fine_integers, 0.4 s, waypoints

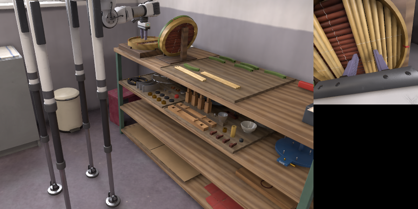R 745 394 914, 0 1 -100, 2 100 1, 42. Base. Camera -412 -1375 1365, 53 72 -44, 81 -58 2
74479,39449,91355,-286,-31398,-100,4178,0,0,0

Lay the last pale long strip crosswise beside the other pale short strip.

71705,37349,95443,-554,-31400,-103,4978,3,-3,0
